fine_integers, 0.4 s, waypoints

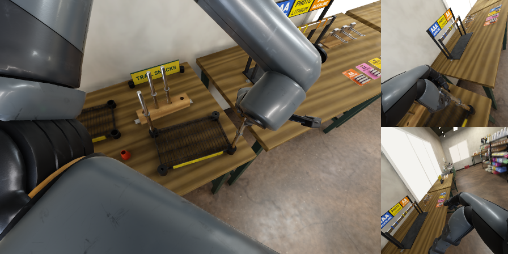R 466 -345 411, 59 61 -53, 72 -70 0, 96, tips 17 -13 122, 29 106 123, 6 107 125, -18 107 121. L 434 22 240, 3 -2 -100, -94 -33 -2, 14, tips 16 -35 122, 25 -68 124, 6 -64 123, -14 -43 57. Base. Camera 111 33 643, 47 25 -85, 47 -88 0
46609,-34465,41091,-22678,-9644,-12537,9600,1685,-1270,12194,2906,10598,12349,560,10702,12461,-1797,10681,12107,43423,2157,23988,-25610,18160,-509,1438,1647,-3517,12247,2541,-6770,12424,560,-6438,12292,-1357,-4303,5664,0,0,0

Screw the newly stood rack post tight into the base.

46604,-34527,41071,-22675,-9639,-12539,9600,1682,-1267,12194,2905,10594,12350,560,10697,12462,-1797,10676,12109,43540,2212,23898,-29930,9767,-543,1595,1635,-3038,12291,2541,-6470,12424,560,-6354,12385,-1357,-4103,6064,1,0,2
